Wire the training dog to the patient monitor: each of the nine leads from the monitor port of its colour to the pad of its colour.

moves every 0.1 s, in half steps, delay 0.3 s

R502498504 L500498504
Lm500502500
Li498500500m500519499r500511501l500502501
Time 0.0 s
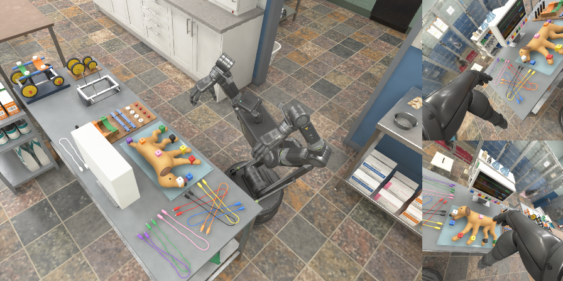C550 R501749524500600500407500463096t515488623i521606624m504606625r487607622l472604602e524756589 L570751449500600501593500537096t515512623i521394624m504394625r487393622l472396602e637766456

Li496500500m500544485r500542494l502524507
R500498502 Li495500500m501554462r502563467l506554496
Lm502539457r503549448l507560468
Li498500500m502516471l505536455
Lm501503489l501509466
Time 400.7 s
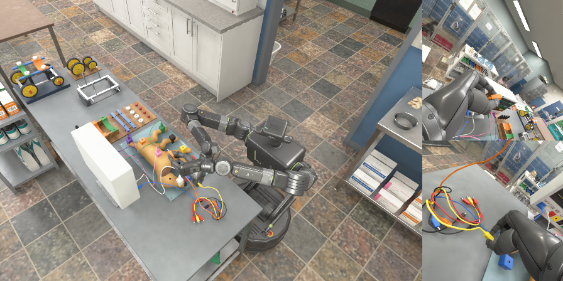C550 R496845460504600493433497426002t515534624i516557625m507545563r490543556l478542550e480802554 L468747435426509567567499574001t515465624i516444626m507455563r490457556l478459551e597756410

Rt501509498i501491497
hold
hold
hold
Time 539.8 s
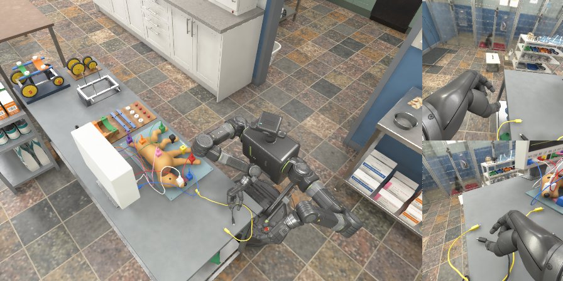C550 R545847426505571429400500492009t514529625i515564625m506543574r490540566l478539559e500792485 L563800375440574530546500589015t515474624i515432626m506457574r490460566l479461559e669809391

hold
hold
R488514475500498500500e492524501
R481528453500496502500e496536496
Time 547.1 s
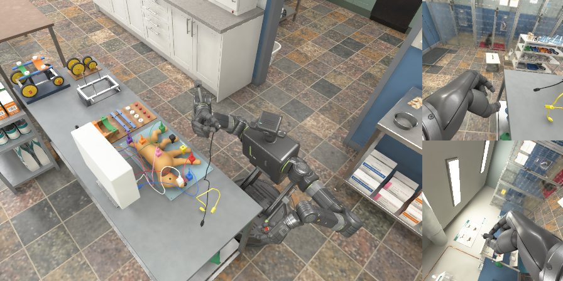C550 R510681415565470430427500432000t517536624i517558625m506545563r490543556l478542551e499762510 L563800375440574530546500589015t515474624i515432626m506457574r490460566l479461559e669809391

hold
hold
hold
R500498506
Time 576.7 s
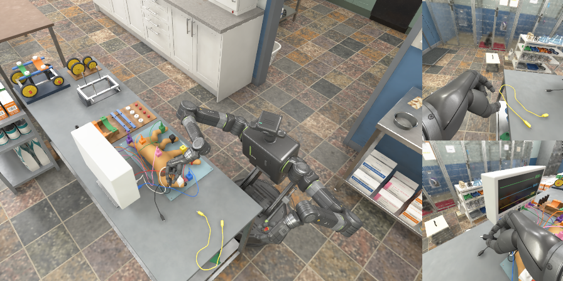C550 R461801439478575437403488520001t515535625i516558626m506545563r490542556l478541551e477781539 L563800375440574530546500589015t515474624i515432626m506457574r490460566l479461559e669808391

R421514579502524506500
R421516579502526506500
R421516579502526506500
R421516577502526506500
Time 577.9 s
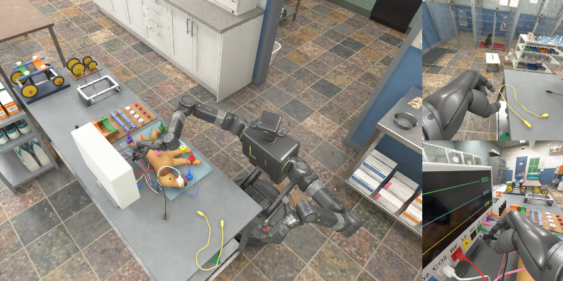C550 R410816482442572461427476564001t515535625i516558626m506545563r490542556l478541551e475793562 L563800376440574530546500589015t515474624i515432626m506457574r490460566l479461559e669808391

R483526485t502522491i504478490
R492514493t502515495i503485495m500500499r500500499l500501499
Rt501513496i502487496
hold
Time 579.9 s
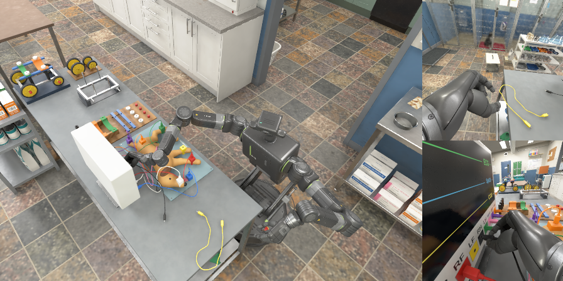C550 R396828476432566468440474575001t513535625i516558626m507545562r490543555l478542550e472799545 L563800376440574530546501589015t515474624i515432626m506457574r490460566l479461559e669808391

Rt506525490i502472487m500500501
Ri505473487
R500500498t508527488i506472486
R498500494t508528488i506471486
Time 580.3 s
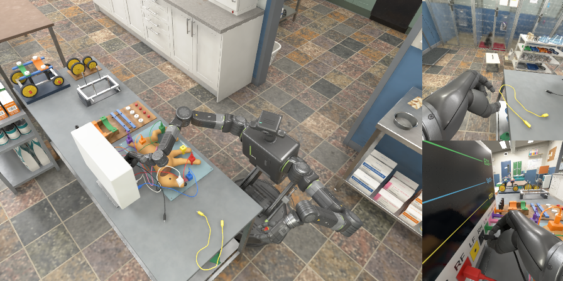C550 R396828475432566468440474575000t512536624i516558626m507545562r490543555l478542550e472799545 L563800375440574530546500589015t515474624i515432626m506457574r490460566l479461559e669808391

R497502490
R497504486
R493506484
R493504484
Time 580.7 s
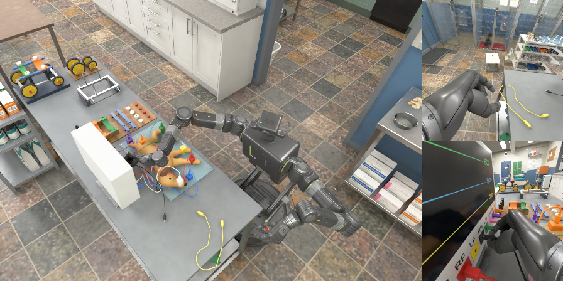C550 R396828475432566468440474576000t512536624i516558626m507545563r490543555l478542550e472799544 L563800376440574530546501589015t515474624i515432626m506457574r490460566l479461559e669808391

R493504484
R493506482
R493508482
R491510485t506528488
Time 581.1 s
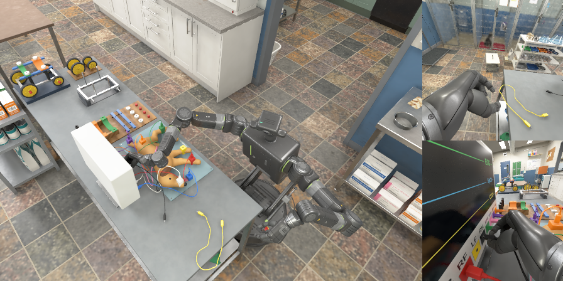C550 R396828474432566469440474576000t512537624i516558626m507545563r490543555l478542550e472799543 L563799376440574530546501589015t515474624i515432626m506457574r490460566l479461559e669808391

hold
R489508489
R491504489
R493502486
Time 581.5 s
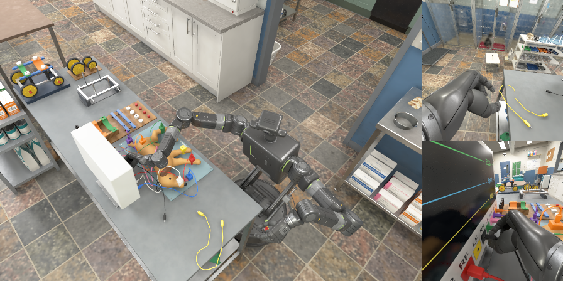C550 R395828474431566469441474576000t510537624i516558626m507545563r490543555l478542550e472799542 L563799376440574530546501589015t515474624i515432626m506457574r490460566l479461559e669808391

hold
R495504486
R495506488
R495508488
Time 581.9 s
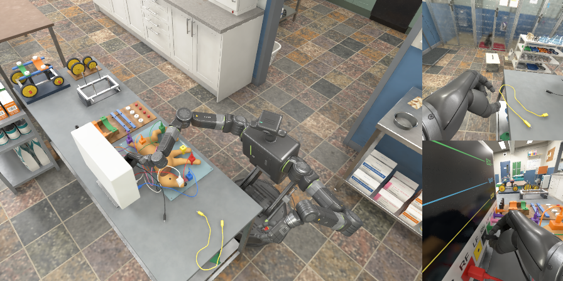C550 R395828474431566469440474576000t509538623i516559626m507545563r490543555l478542550e472799542 L563799376440574530546501589015t515474624i515432626m506457574r490460566l479461559e669809391

hold
hold
R497506488
hold
hold
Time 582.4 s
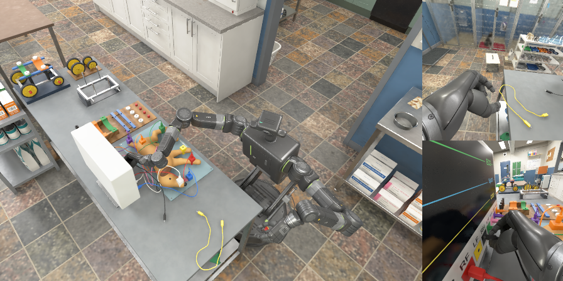C550 R395828474431566469440474576000t508538623i516559626m507545563r490543555l478542550e472799542 L563799376440574530546501589015t515474624i515432626m506457574r490460566l479461559e669808391

R493504486
R493504482
R493502480
R491502483
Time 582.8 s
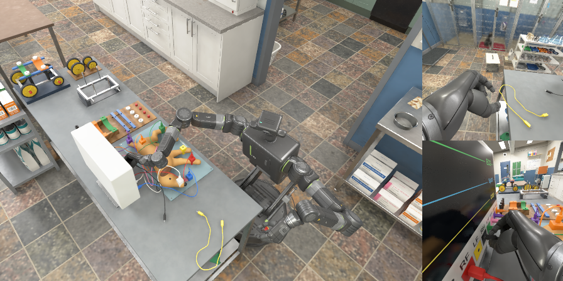C550 R395828474431566469440474576000t509538623i516559626m507545563r490543555l478542550e472799542 L563799376440574530546501589015t515474624i515432626m506457574r490460566l479461559e669808391

R491502485
R491506485
R491508487
R491512487
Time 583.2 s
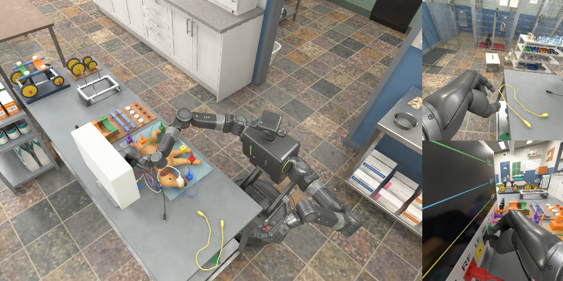C550 R395828473431566469441474576000t507538623i516559626m507545563r490543555l478542550e472799541 L563799376440574530546501589015t515474624i515432626m506457574r490460566l479461559e669808391

R491514487
R493512484
R495510484
R495508486
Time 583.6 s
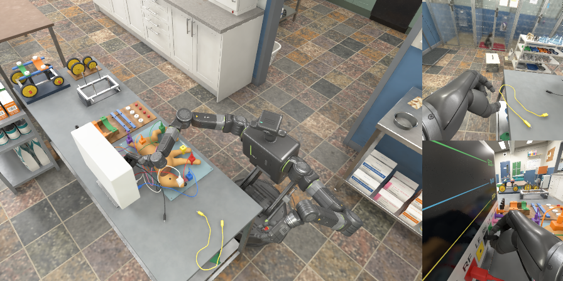C550 R394828473431566469441474576000t506539623i516558626m507545563r490543555l478542550e472799540 L563799376440574530546501589015t515474624i515432626m506457574r490460566l479461559e669808391

R495506486
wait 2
R498502494
R500498502
R502498502
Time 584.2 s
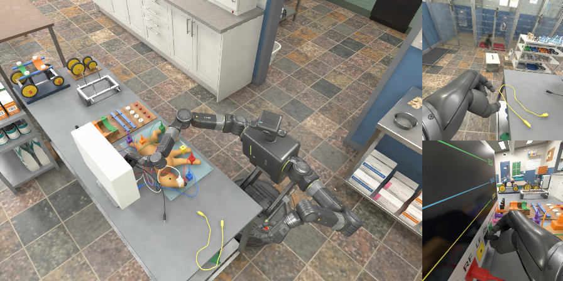C550 R394828473431566469441474576000t506539623i516559626m507545563r490543555l478542550e472800540 L563799376440574530546501589015t515474624i515432626m506457574r490460566l479461559e669809391

R504498502
hold
hold
Rt507521492i504477490
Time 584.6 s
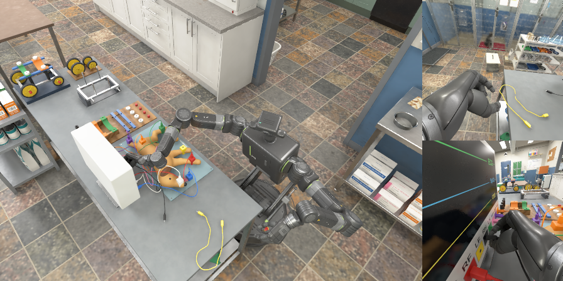C550 R394828473432566468440474576000t507538623i516558626m507545563r490543555l478542550e472799542 L563800375440574530546500589015t515474624i515432626m506457574r490460566l479461559e669809391

R504498502500500500500t502507498i501492498
Rt500499500i499500500
Ri499501500
R502500506502496496500t500498500i499501500
R505502510504494494500t500498500i499502499
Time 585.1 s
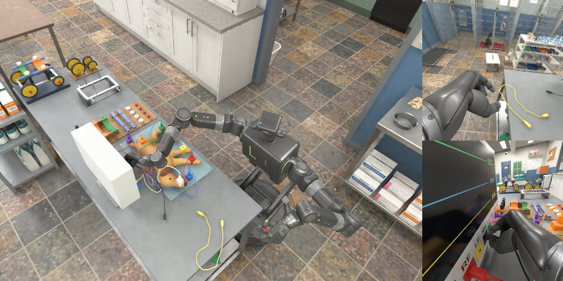C550 R394828473432566468440474576000t508538623i518558626m507545563r490543555l478542550e472799542 L563800375440574530546500589015t515474624i515432626m506457574r490460566l479461559e669808391

R505502514506492494500t502495500i499504499m500499502r500499502l500499501
R505502512506492494500t505494500i499505499m500501504r500497503l501497503
Rt506496501i500503500m500500505r500499505l500498504
R500498504502498498500t505498501r500499504l501499506
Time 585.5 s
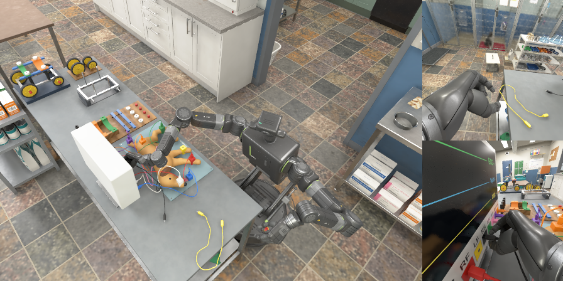C550 R395828474434567468438474574004t507535624i515561626m507545563r490543555l478542550e472799544 L563800375440574530546500589015t515474624i515432626m506457574r490460566l479461559e669808391

Ri500499500m500497505r500499506l501499505
Rt502500500m500498504r500499505
Rm500499504r500500504l500500502
hold
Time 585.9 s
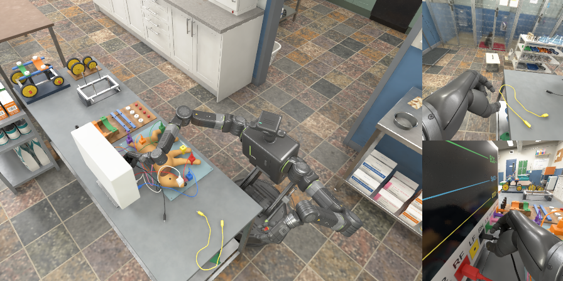C550 R395829475437570467434474571011t513529624i515566626m507545568r490541560l478540555e472799546 L563800376440574530546501589015t515474624i515432626m506457574r490460566l479461559e669808391

Rl500500501
R513482509500498500500m499501501
R534450526500496498500
R554422535502490496500m500501501
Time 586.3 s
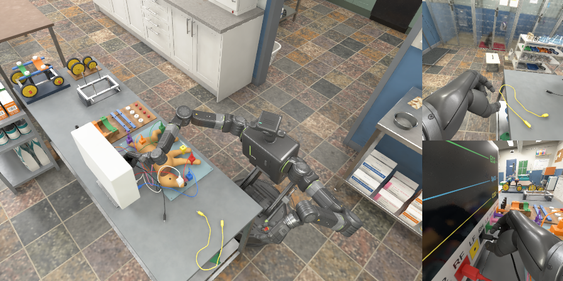C550 R395829475437570467434474571010t515529624i515565626m507543573r490540566l479539559e472799546 L563800375440574530546500589015t515474624i515432626m506457574r490460566l479461559e669808391

R568412532501482492500
R575424509503478490500e517464547
R579438483503476490500e514466523
R581456457503476492500
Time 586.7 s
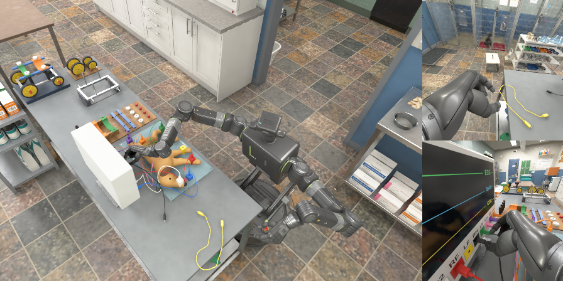C550 R403818480440572465431475568010t515529624i515565626m506544574r490540566l479539559e473796553 L563800376440574530546500589015t515474624i515432626m506457574r490460566l479461559e669808391

R580472439503476490500
R575486427505476490500
R569496419503476490500
R567502418503476492500
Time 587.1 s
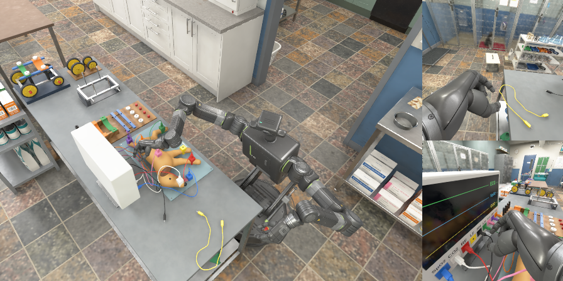C550 R419808475451576457419479555010t515529624i515565626m507544574r490540566l479539559e476789559 L563800375440574530546500589015t515474624i515432626m506457574r490460566l479461559e669808391

R567504416503476490500
R565506418503476490500
R565510416501476490500e504488444
R563520418501476490500
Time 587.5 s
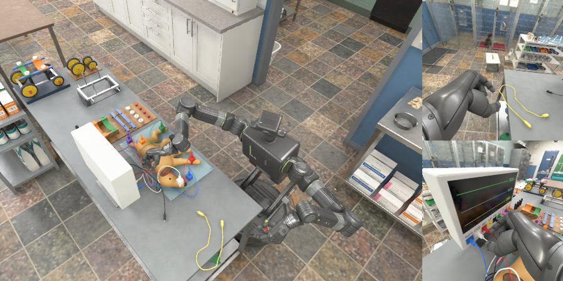C550 R434807458464580453410483540010t515529624i515565626m507544574r490540566l479539559e476786550 L563800375440574530546500589015t515474624i515432626m506457574r490460566l479461559e669808391

R559530422503476492500
R554548430503476492500
R544568443501476490500
R530588462501476490500
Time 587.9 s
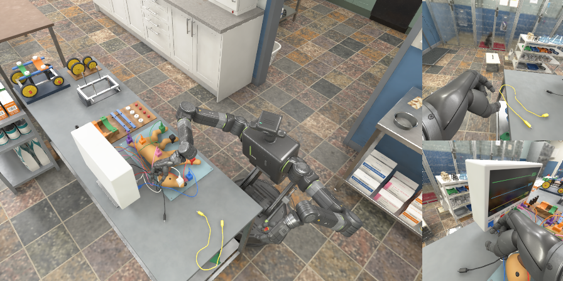C550 R447811441478583449404489524010t515529624i515565626m507544574r490540566l479539559e476784539 L563800375440574530546500589015t515474624i515432626m506457574r490460566l479461559e669808391

R513600481503476490500
R502606494503476490500
R498606496501476490500
R498592494502482494500e490542507
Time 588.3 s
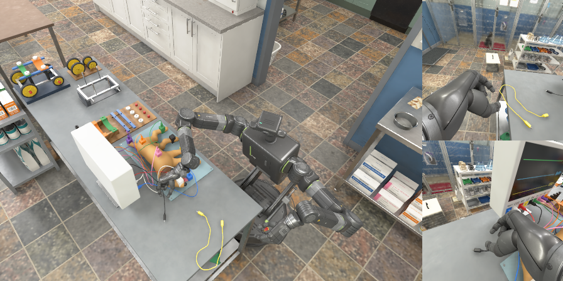C550 R455823430489585449401494510010t515529624i515565626m507544574r490540566l479539559e475789531 L563800375440574530546500589015t515474624i515432626m506457574r490460566l479461559e669808391

R499568492e496526496
R501540492
R504522494
R502510496
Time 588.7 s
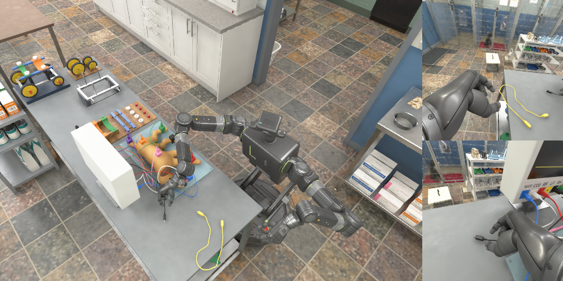C550 R455846428503587450400500494010t515529624i515565626m507544574r490540566l479539559e473799533 L563800375440574530546500589015t515474624i515432626m506457574r490460566l479461559e669808391

hold
hold
hold
R489516483494498498500
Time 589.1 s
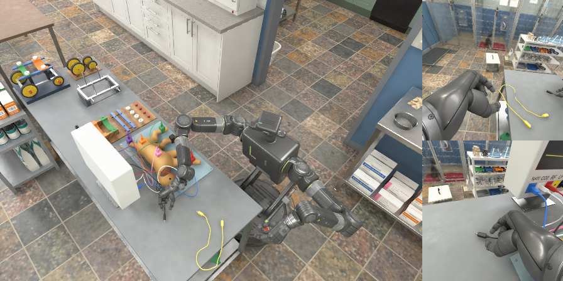C550 R456850427503587450400500494010t515529624i515565626m507544574r490540566l479539559e473802531 L563800375440574530546500589015t515474624i515432626m506457574r490460566l479461559e669808391

R482532463490498499500
R484538467492498499500
R493530482
R498520498
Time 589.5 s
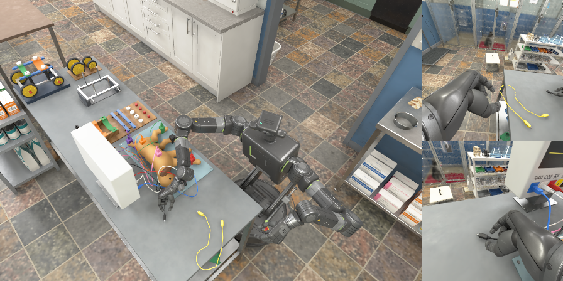C550 R455852424504586448400500493010t515529624i515565626m507544574r490540566l479539559e473803530 L563800375440574530546501589015t515474624i515432626m506457574r490460566l479461559e669808391

R500512502
hold
hold
hold
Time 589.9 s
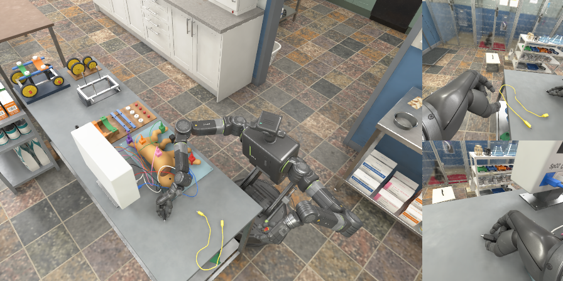C550 R453858420505584446400501492010t515529624i515565626m507544574r490540566l479539559e473807527 L563800375440574530546500589015t515474624i515432626m506457574r490460566l479461559e669808391

Rt500503500i500496500
Rt500505500i500494500
Rt500505500i501494500
Rt500505500i501493500
Rt500501500i500498500
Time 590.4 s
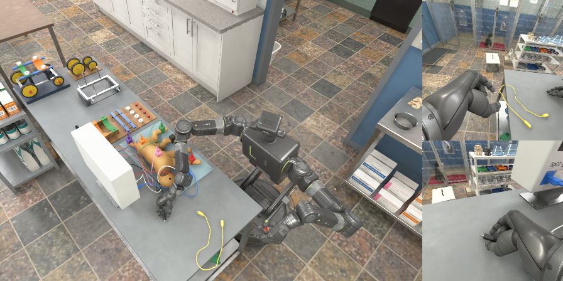C550 R453859420504584446400500492007t515531624i515563626m507544574r490540566l479539559e473808527 L563800375440574530546500589015t515474624i515432626m506457574r490460566l479461559e669808391

R500494504t501509497i502489496m500500499r500500499l500500499
R500478504t502519493i504481491m500500497r500500497l501500497
R500460504498500498500t503527489i505473487
R498442502495506492500i504474488m500500497r500500497l501501497
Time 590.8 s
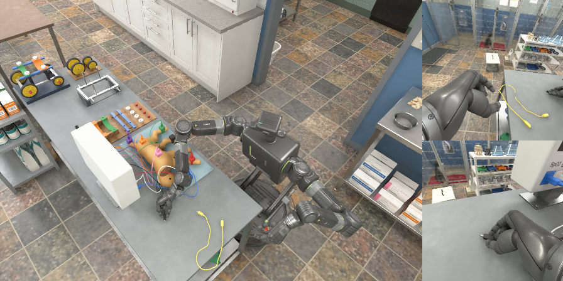C550 R453859420504584446400500492003t515533625i516559626m506544574r490540566l479539559e473808527 L563800375440574530546500589015t515474624i515432626m506457574r490460566l479461559e669808391

R498432504493512484500m500500497r500500497
R498428504491520479500m500500497l500500498
R498430504488524475500m500500497r500500497l500500498
R500432504486526473500
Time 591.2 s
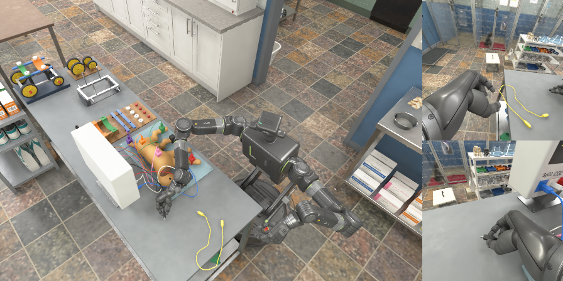C550 R453851420506583445400504495000t513535624i516556625m507544570r490540562l479540556e473805528 L563800375440574530546500589015t515474624i515432626m506457574r490460566l479461559e669808391

R500432504486526473500m500500497r500501497l500501498
R502430504486526473500e506474496
R502432504488526473500m500500497l500501498e507472492
R504432502488526473500m500500497r499501499e509470489
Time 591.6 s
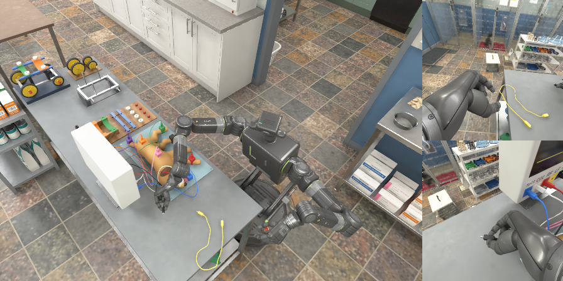C550 R453837421510577437403521510000t513535624i516556625m507544567r491540559l479540553e473800528 L563800375440574530546500589015t515474624i515432626m506457574r490460566l479461559e669808391

R506432502486524473500e507478490
R506432502486526473500e509476489
R508432501486526473500m500501500r500501499l500501500e509478485
R510430499486526473500
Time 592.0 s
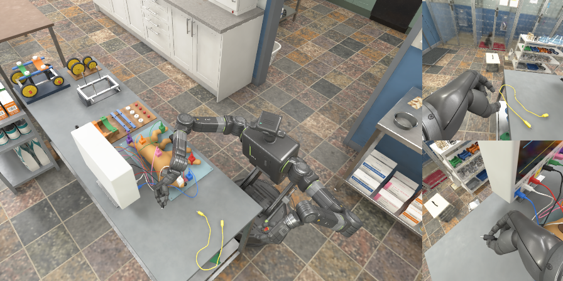C550 R454823420512569428412541524000t513535624i516556625m507544563r490541557l479541551e475795527 L563800375440574530546500589015t515474624i515432626m506457574r490460566l479461559e669809391

R512436499486526473500
R512432499486526473500
R514434499488526473500
R516432499486526473500
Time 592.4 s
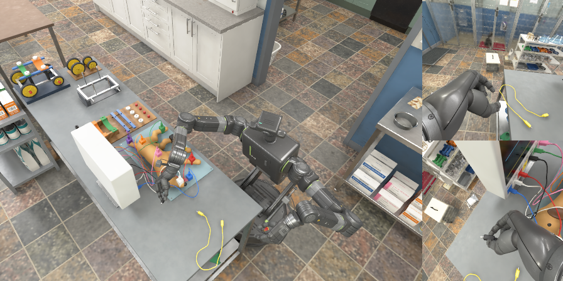C550 R455810420510559420427559534001t513535624i516556625m507545563r490542556l478542551e476790524 L563800375440574530546500589015t515474624i515432626m506457574r490460566l479461559e669809391

R518434497486524473500
R518434497486526473500
R520436495486526473500
R520436497486526475500
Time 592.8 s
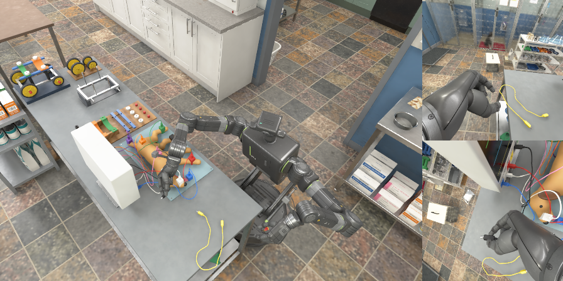C550 R458796418506550414447575540001t513535624i516556625m507545563r490542556l478542551e479785521 L563800375440574530546500589015t515474624i515432626m506457574r490460566l479461559e669809391

R520436499486526473500
R520434505486526473500
R521434513486526473500
R518440525486524473500
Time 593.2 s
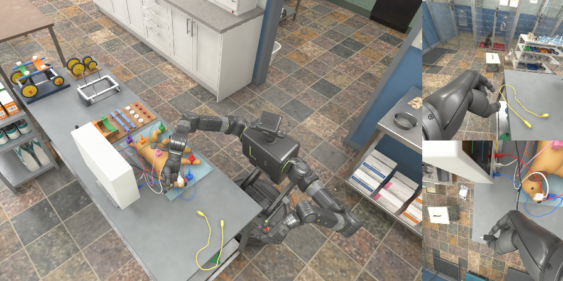C550 R462784417498542409469586540001t513535624i516556625m507545563r490542556l478542551e483780517 L563800375440574530546500589015t515474624i515432626m506457574r490460566l479461559e669809391

R512448537486526473500
R505462554488526473500
R504476558488524475500
R501488544491516483500
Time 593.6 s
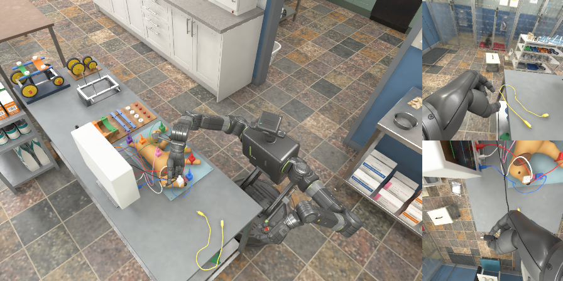C550 R465771419489534407493593535001t513535624i516556625m507545563r490542556l478542551e486775516 L563800375440574530546500589015t515474624i515432626m506457574r490460566l479461559e669809391

hold
hold
hold
R500498502
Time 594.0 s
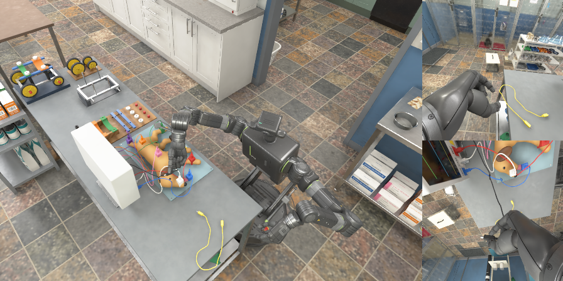C550 R465767428480530407511595528001t513535624i516556625m507545563r490542556l478542551e483775524 L563800376440574530546501589015t515474624i515432626m506457574r490460566l479461559e669809391

hold
R498498506
hold
hold
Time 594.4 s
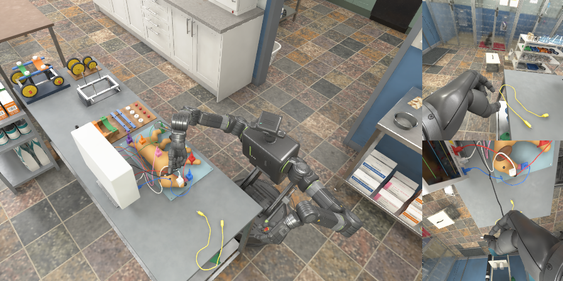C550 R465767428481530407512595528001t513535624i516556625m507545563r490542556l478542551e483775524 L563800375440574530546500589015t515474624i515432626m506457574r490460566l479461559e669809391

hold
hold
hold
B498497496
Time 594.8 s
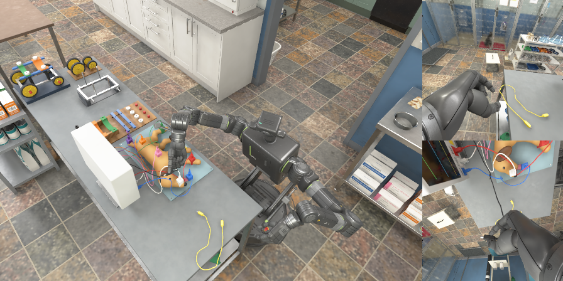C550 R465767428481530407512595528001t513535624i516556625m507545563r490542556l478542551e483775524 L563800375440574530546500589015t515474624i515432626m506457574r490460566l479461559e669809391

B490489483
R498496506500500500500 B479477465
B469467449
B463460439
B461458435
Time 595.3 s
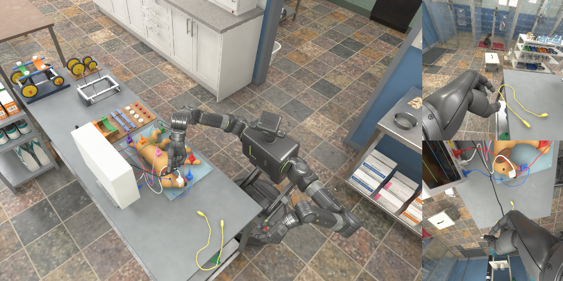C550 R464768431479531407512595529001t513535624i516556625m507545563r490542556l478542551e483775529 L560801377441574532547500588015t515474624i515432626m506457574r490460566l479461559e667809392

R504500498 B463460439
B468467448
B477476462
B488488479
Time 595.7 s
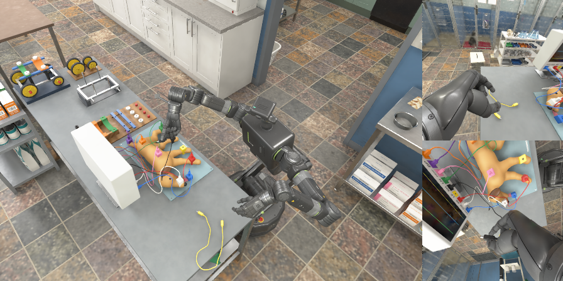C550 R452766481463530412517595525001t513535624i516556625m507545563r490542556l478542551e488775571 L538799411447574541562501579015t515474624i515432626m506457574r490460566l479461559e645808405

hold
hold
hold
hold
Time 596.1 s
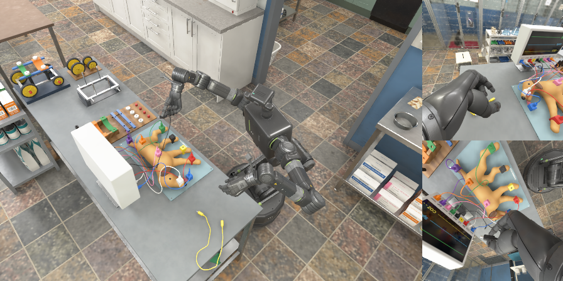C550 R450767515453530417520595523001t513535624i516556625m507545563r490542556l478542551e496775598 L527799434452574547570501571015t515474624i515432626m506457574r490460566l479461559e632809416

Rt506526489r500501499
hold
hold
hold
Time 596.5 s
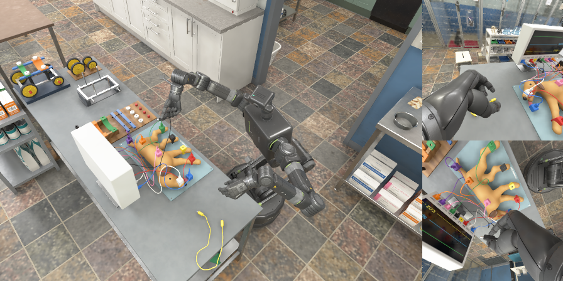C550 R449767511453531417520595524001t513535624i516556625m507545563r490542556l478542551e496775598 L527800431452574547570500571015t515474624i515432626m506457574r490460566l479461559e633809415

R506502528495510488500 L500498502
R510508555488518477500
R511512573486524469500
R511518571486524469500
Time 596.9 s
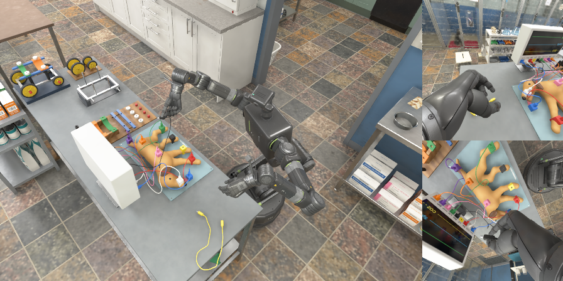C550 R450767512453530417520595524001t513535624i516557626m507545563r490543556l478542551e496775598 L527800432452574547570500571015t515474624i515432626m506457574r490460566l479461559e633809415

R510520565488524469500
R510524561488524469500
R510526559488524469500
R508532560486524471500
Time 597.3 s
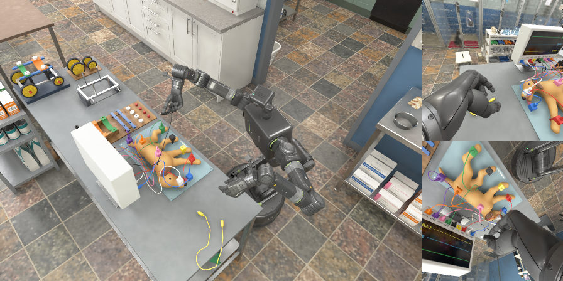C550 R451770524447533422539591512001t513535624i516557626m507545563r490543556l478542551e495779608 L527799433452574547570501571015t515474624i515432626m506457574r490460566l479461559e633809415

R508536558486524471500
R507542554486524469500
R507546548486524469500
R507552542486524469500
